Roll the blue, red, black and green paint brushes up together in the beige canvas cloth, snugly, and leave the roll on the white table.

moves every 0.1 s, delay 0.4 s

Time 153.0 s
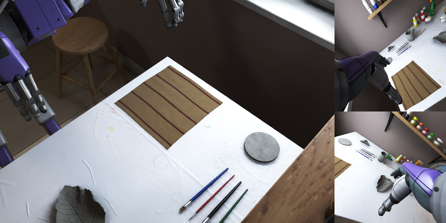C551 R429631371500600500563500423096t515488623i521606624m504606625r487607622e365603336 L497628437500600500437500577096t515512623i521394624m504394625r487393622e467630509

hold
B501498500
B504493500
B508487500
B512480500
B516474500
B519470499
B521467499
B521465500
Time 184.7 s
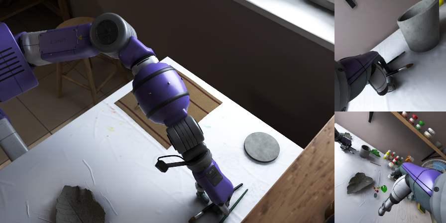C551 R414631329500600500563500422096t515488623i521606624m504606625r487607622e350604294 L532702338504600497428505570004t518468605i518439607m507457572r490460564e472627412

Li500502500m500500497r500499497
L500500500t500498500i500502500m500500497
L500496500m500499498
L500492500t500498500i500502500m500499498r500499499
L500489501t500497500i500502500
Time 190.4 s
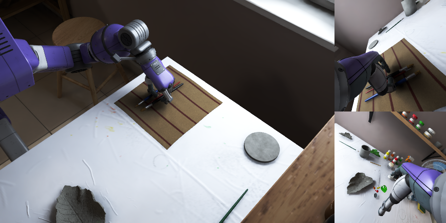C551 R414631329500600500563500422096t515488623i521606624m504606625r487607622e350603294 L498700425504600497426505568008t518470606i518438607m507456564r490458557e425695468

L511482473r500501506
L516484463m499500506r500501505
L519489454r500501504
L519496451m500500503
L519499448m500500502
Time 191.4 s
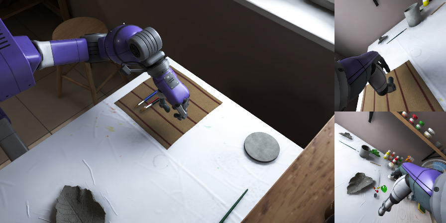C551 R414631329500600500563500422096t515488623i521606624m504606625r487607622e350603294 L509689399504600498426504568008t518469606i518436608m506456573r490460566e446679464

L511500475e511421485
L513499473e510426471
L516499460
L518500450
L518500446
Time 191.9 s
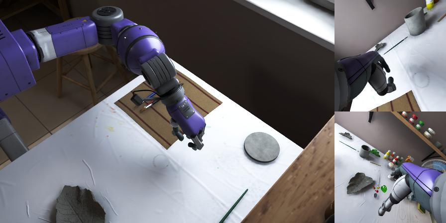C551 R414631329500600500563500422096t515488623i521606624m504606625r487607622e350603294 L517689375504600498426504568008t518469606i518436608m506456574r490460566e461649458

L519501446
L519501449
L519504453
L519508463
L519512472
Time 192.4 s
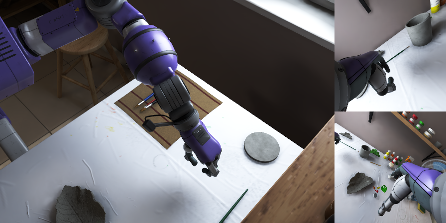C551 R414631329500600500563500422096t515488623i521606624m504606625r487607622e350603294 L526688355504600498426504567008t518469606i518436608m506456574r490460566e467620433

L517513481
L512511487
L506506494
hold
hold
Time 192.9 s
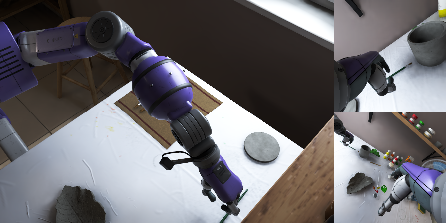C551 R414631329500600500563500422096t515488623i521606624m504606625r487607622e350603294 L535691333504600498426504568008t518469606i518436608m506456574r490460566e471625407

hold
L501507500
L501513500
L501516500
L500513500
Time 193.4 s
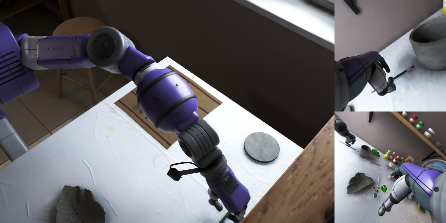C551 R414631329500600500563500422096t515488623i521606624m504606625r487607622e350603294 L539694330504600497426505568008t518469606i518436608m506456574r490460566e471629402

L498510502
L495508504
L494505505
L494504506
hold
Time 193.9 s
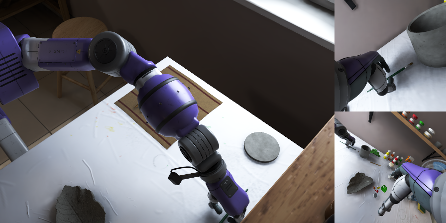C551 R414631329500600500563500422096t515488623i521606624m504606625r487607622e350603294 L539699330504600497426505568008t518469606i518436608m506456574r490460566e472632401

L499502502t500502501
hold
hold
Lt500502502
Lt499497501i500505500
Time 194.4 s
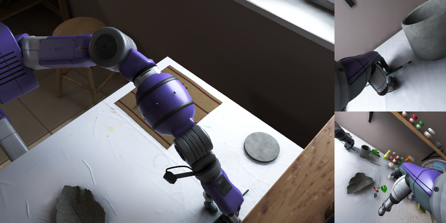C551 R414631329500600500563500422096t515488623i521606624m504606625r487607622e350603294 L537702332504600497426505568007t518468605i518436608m506456574r490460566e472630404

Lt500497501
Lt500497501
Lt500497500i501505500
Li501505500
hold
Lt500498501i500504501
Lt500498501i500504500
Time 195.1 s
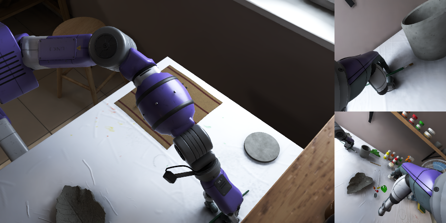C551 R414631329500600500563500422096t515488623i521606624m504606625r487607622e350603294 L536702332504600497426505568002t518466606i518441608m506456574r490460566e472630404

Lt500502500i499500500
Lt500500499i500501499m500500499
Lt501498498i501503498m500500497r500500497
hold
Lt500497499m500500497r500500497
